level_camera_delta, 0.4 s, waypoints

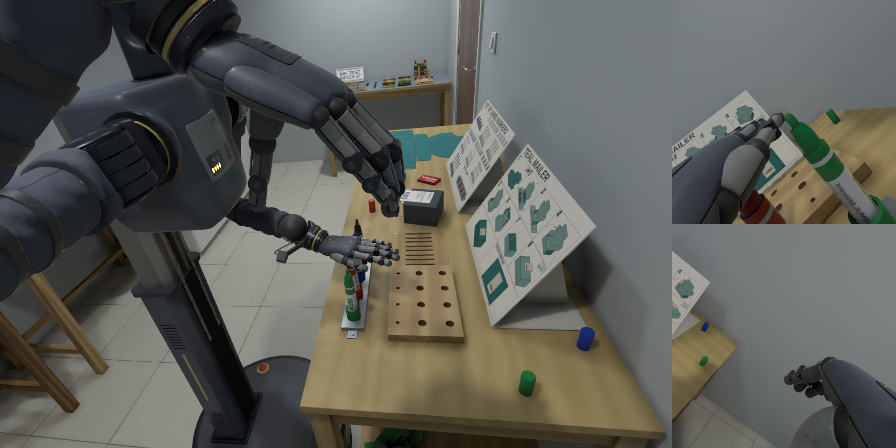R -32 138 279, 0 100 0, 99 0 -12, 96, tips 15 -12 123, 21 106 124, 4 106 125, -13 107 122, -28 104 102. L -5 569 668, 50 83 -25, -74 56 37, 29, tips 56 -104 74, 27 -144 97, 5 -153 102, -17 -145 98, -40 -123 85. Base. Camera 657, -7 52 85, 99 13 0

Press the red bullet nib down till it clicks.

R501500500 L500512501500500499501t500500500i500501501m500500500r500500500l500501501 B500500500
